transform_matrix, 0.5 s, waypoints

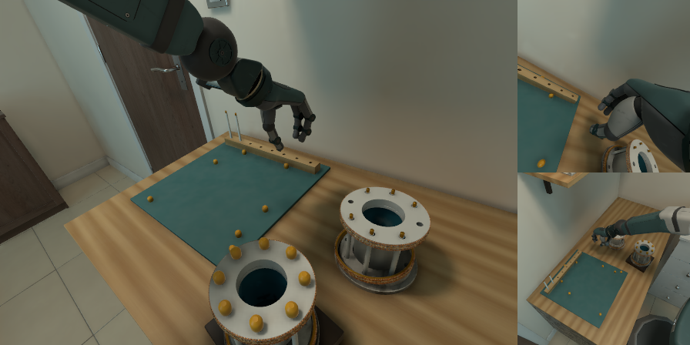R 710 -10 177, 11 3 -99, 99 -8 11, 31, tips 15 24 125, 21 70 125, 4 70 125. Base. Camera 403 -362 425, 44 70 -57, 79 -61 -13
matrix: 0.077 0.990 0.114 0.710 0.996 -0.080 0.025 -0.010 0.034 0.112 -0.993 0.177; gripper: 0.031; thumb: 0.015 0.024 0.125; index: 0.021 0.070 0.125; middle: 0.004 0.070 0.125
base: 0.000 0.000 0.000

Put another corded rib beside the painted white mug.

matrix: -0.225 0.967 0.120 0.752 0.974 0.221 0.046 0.188 0.018 0.127 -0.992 0.178
